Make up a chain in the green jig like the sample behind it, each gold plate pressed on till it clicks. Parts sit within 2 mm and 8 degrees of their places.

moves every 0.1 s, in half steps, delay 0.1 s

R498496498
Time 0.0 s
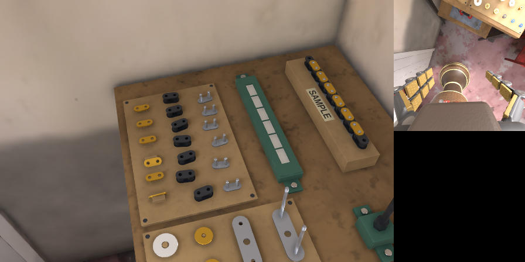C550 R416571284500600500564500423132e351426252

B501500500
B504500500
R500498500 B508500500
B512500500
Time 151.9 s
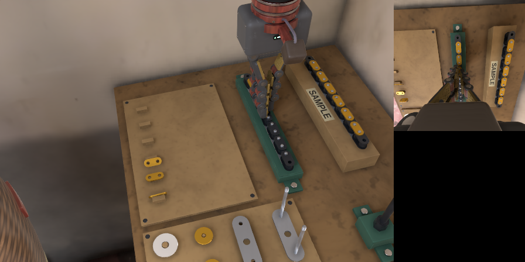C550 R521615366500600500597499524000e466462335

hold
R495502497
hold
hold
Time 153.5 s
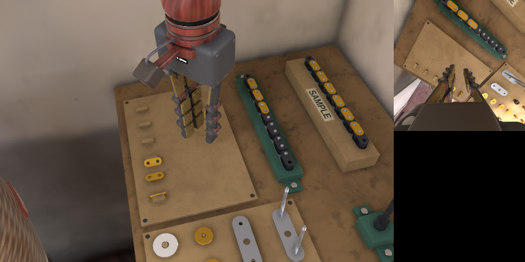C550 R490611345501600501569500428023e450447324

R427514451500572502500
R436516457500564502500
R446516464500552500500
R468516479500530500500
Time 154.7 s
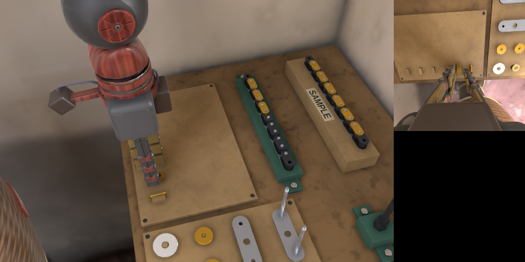C550 R474620334501600501522500403023e450449322

R500508500
R498504500
R498502498500500500486
hold
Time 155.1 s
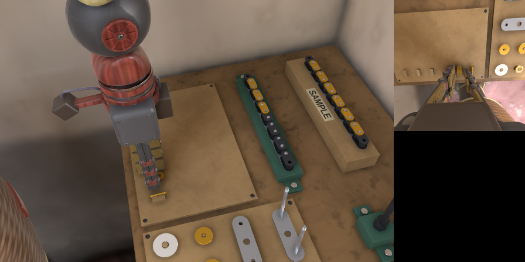C550 R474621335501600501523500403023e451451322

hold
hold
hold
hold
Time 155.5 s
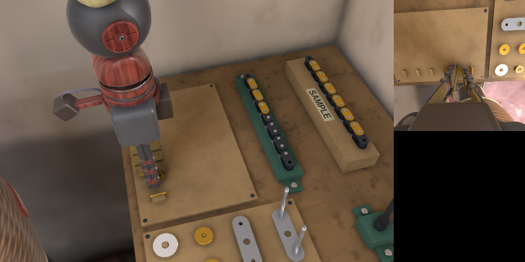C550 R475621334501600500523500403013e451451322

hold
hold
R498498500500500500496
hold
hold
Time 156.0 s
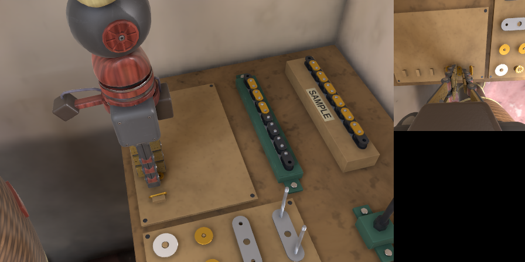C550 R474621335501600500523500403013e451451323

hold
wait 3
R498484498
R502470500500496500500
R523466509500478500500
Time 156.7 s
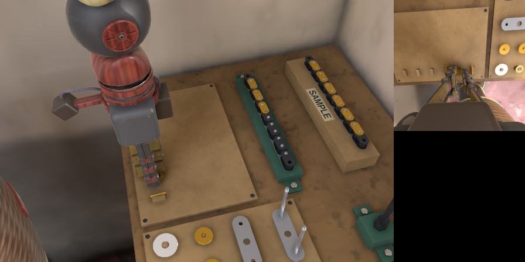C550 R475619335501600500523500403013e449448322

R545472520500458500500
R563476530500442500500
R574478534500432500500
R582480538500424500500
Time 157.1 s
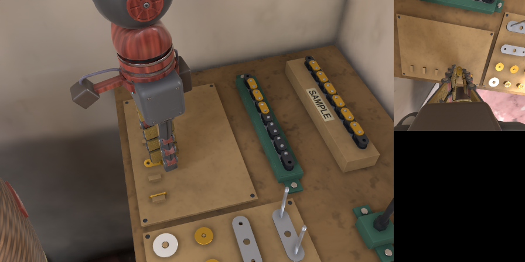C550 R487613341500600500560500420013e451448322

R590482540500416498500
R591486542500414498500
R589492542500414498500
R584498539500420498500
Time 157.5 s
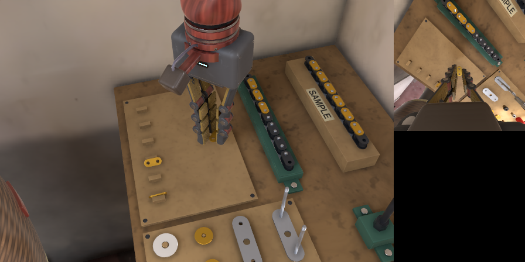C550 R504611349500600500593500463013e458452326

R574504534500428498500
R565508530502436498500
R552510526502448498500
R530512513500470498500
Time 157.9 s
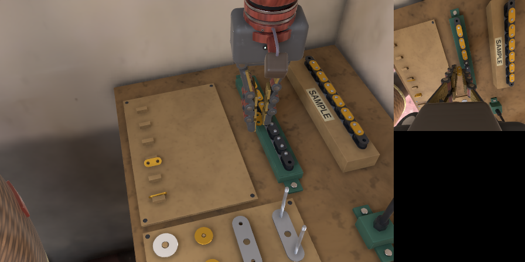C550 R520612356500600500599500515013e465459329

R507514504500488500500
R498508500
hold
hold
